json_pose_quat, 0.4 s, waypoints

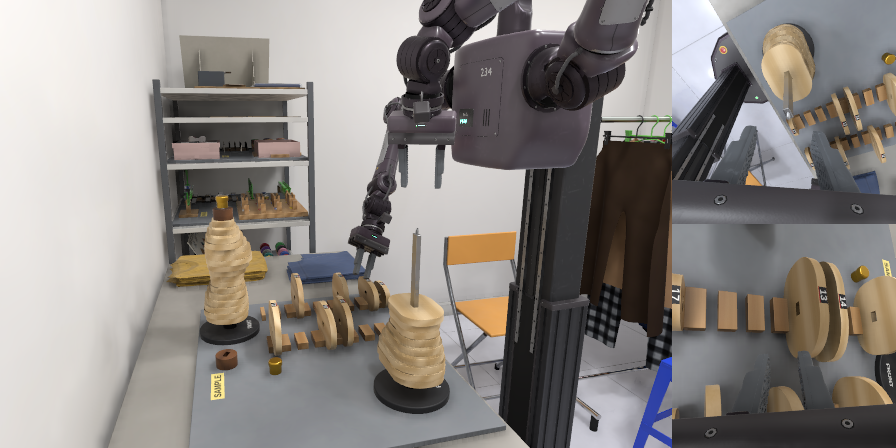R 314 -233 156, 41 49 -77, 89 -3 46, 24. L 349 161 468, -13 -20 -97, 84 -55 0, 49. Base. Camera 736 898 580, -28 -93 -23, -96 29 0
{"right": {"position": [0.314, -0.233, 0.156], "rotation": [0.014, -0.633, -0.696, -0.340], "gripper": 0.024}, "left": {"position": [0.349, 0.161, 0.468], "rotation": [0.058, 0.872, 0.473, -0.107], "gripper": 0.049}, "base": [0.000, 0.000, 0.000]}

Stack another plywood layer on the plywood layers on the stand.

{"right": {"position": [0.344, -0.361, 0.143], "rotation": [0.175, -0.701, -0.668, -0.179]}}
